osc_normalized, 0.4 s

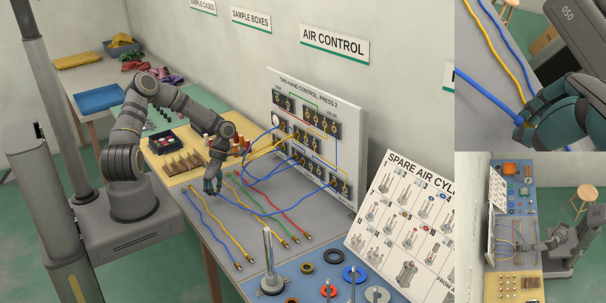R 349 79 39, 4 -2 -100, -93 -36 -3, 8, tips 12 28 104, 17 49 105, 3 49 104. Base. Camera -83 -1125 881, 33 81 -48, 89 -44 -12

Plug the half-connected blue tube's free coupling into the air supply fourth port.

[0.253, -0.199, 0.101, 0.102, -0.038, -0.543, 1.00, 0.000, 0.000, 0.000, 0.000, 0.000, 0.000, 0.000, 0.000, 0.000, 0.000, 0.000, 0.000]
